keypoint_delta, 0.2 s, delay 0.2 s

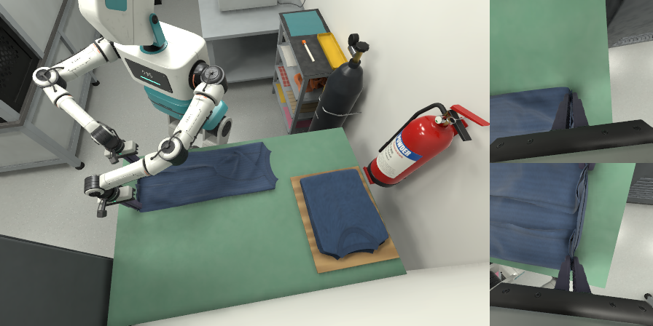R -532 1008 532, 16 99 2, -98 16 -15, 7. L -499 1008 323, 16 99 3, -97 16 -16, 8. Base. Camera 1823, -2 88 47, 100 2 0

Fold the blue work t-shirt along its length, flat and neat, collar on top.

R503503501498499501508498502 L504502501503501499502500499 B500500500
